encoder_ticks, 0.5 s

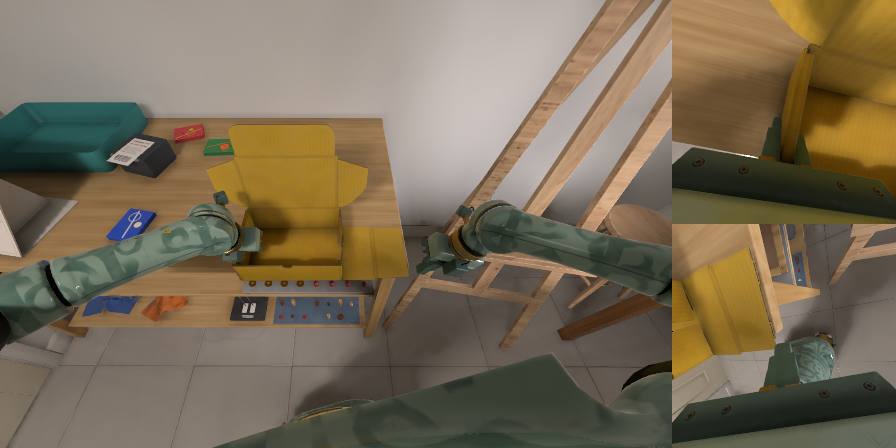R joints 19 66 -43 117 82 -67 72, 370 -279 31, 19 33 -93, -21 -91 -36, 0. L joints 64 30 -87 91 60 -74 79, 532 114 23, 41 -9 -91, -22 -98 0, 9. Torso joints 358. Base. Head -13 53. Camera 130 -17 587, 59 -14 -80, -23 -97 0
2267,2795,1558,3380,2976,1285,2871,0,2774,2386,1054,3080,2736,1204,2949,9,358,0,0,2048,1898,2648

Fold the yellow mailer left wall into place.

2260,2715,1532,3311,2909,1298,2855,0,2766,2383,1051,3072,2718,1217,2950,0,358,0,0,2048,1898,2647
